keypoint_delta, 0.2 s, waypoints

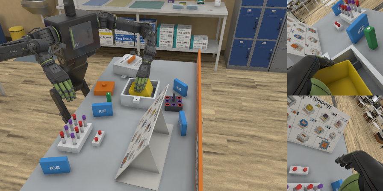R -359 568 858, 1 100 0, 77 0 -64, 96, tips 15 -12 123, 21 106 124, 4 106 125, -13 107 122, -28 104 102. L -38 763 1223, -13 99 -2, 25 5 97, 96, tips 22 17 121, 23 -110 122, 4 -109 124, -11 -110 120, -24 -111 97. Base. Camera 865, -1 57 82, 100 1 0

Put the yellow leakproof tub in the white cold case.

R502500499499499502499501502t500500500r500500500 L506514499496497508500504507t494483503i498515505m500507501r499502501l496500500 B500500500
